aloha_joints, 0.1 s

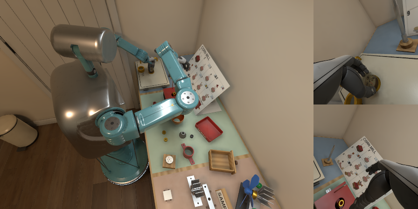R joints 98 10 -75 94 53 -99 76, 540 16 1041, 0 0 -100, 100 0 0, 96, tips 15 -12 123, 21 106 124, 4 106 125. L joints 90 60 -103 115 40 -81 106, 506 337 846, 0 0 -100, -76 -65 0, 43, tips 15 -18 124, 21 -75 126, 4 -76 125. Torso joints 263. Base. Camera 112 -544 1666, 25 53 -81, 88 -48 -4
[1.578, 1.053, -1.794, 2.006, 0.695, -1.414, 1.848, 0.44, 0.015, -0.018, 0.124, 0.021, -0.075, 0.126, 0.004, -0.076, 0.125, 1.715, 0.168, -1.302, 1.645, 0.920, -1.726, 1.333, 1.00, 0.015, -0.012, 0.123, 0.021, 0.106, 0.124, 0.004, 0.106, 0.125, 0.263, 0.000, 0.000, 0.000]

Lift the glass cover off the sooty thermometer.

[1.656, 1.016, -1.764, 2.000, 0.784, -1.476, 1.811, 0.29, 0.016, -0.029, 0.123, 0.021, -0.067, 0.124, 0.004, -0.071, 0.124, 1.713, 0.169, -1.303, 1.645, 0.919, -1.724, 1.333, 1.00, 0.015, -0.012, 0.123, 0.021, 0.106, 0.124, 0.004, 0.106, 0.125, 0.264, 0.000, 0.000, 0.000]
